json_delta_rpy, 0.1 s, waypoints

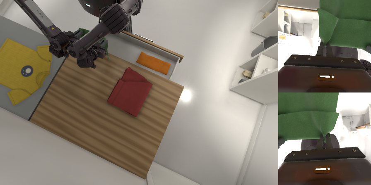R 286 -46 1096, -88 0 -47, 0 -100 0, 8. L 283 120 1095, -88 -1 -47, 1 -100 0, 8. Base. Camera 651 517 2011, -18 -8 -98, -41 91 0

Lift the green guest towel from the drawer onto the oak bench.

{"right": {"position": {"x": -0.1, "y": -0.1, "z": 0.0}, "rotation": {"roll": 0.1, "pitch": -0.1, "yaw": 0.1}, "grip": 0.04}, "left": {"position": {"x": 0.1, "y": 0.1, "z": -0.2}, "rotation": {"roll": 0.0, "pitch": 0.0, "yaw": 0.1}, "grip": 0.05}, "base": {"forward": 0.0, "left": -0.2, "turn_left": 0.0}}
